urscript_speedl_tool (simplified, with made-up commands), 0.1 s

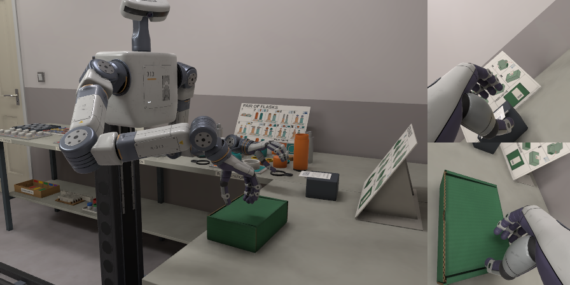R 66 356 970, 1 100 -1, 91 -1 42, 42, tips 15 19 124, 21 76 126, 4 75 126, -13 76 121, -28 78 109. L 244 360 1360, 62 64 -46, -43 76 48, 50, tips 15 -15 124, 21 -79 125, 4 -79 125, -13 -80 122, -28 -82 109. Base. Camera 1280, 0 20 98, 100 0 0

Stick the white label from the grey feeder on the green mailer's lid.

right: speedl(in_tool([-0.085, -0.034, 0.002, 0.07, -0.02, -0.68]), a=5)
right: rq_move(143)
right: set_thumb([0.000, 0.000, 0.000])
right: set_index([0.000, 0.000, 0.000])
right: set_middle([0.000, 0.000, 0.000])
right: set_ring([0.000, 0.000, 0.000])
right: set_little([0.000, 0.000, 0.000])
left: speedl(in_tool([-0.109, 0.017, 0.019, 0.31, -0.41, -0.45]), a=5)
left: rq_move(121)
left: set_thumb([0.000, 0.000, 0.000])
left: set_index([0.000, 0.000, 0.000])
left: set_middle([0.000, 0.000, 0.000])
left: set_ring([0.000, 0.000, 0.000])
left: set_little([0.000, 0.000, 0.000])
set_base([0.000, 0.000, 0.00])
